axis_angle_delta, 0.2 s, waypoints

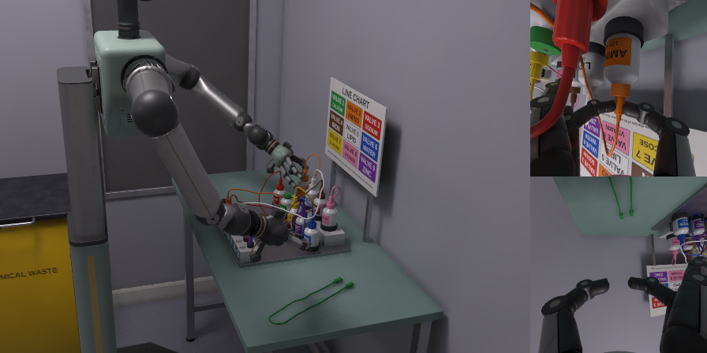R 422 -505 228, 86 20 -47, -23 97 -1, 24, tips 0 -22 129, 23 99 132, 0 20 131, -23 102 129. L 675 71 161, 61 -62 -50, 71 70 0, 7, tips 0 14 129, 23 -77 145, 0 -10 133, -23 -78 145. Base. Camera -143 -1787 993, 31 87 -39, 95 -32 3

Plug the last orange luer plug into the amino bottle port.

right position: 0.0 0.0 0.0; rotation: -0.75 0.66 0.06 0.1; gripper: 2.4; thumb: 0.0 0.0 0.0; index: 0.0 0.4 -0.4; middle: 0.0 0.0 0.0; ring: 0.0 -0.1 0.0
left position: -0.4 0.3 -0.5; rotation: 0.59 0.81 -0.05 1.1; gripper: 0.0; thumb: 0.0 -1.8 -1.3; index: 0.0 0.0 0.0; middle: 0.0 2.7 -2.0; ring: 0.0 0.1 0.0
base: 0.0 0.0 0.0
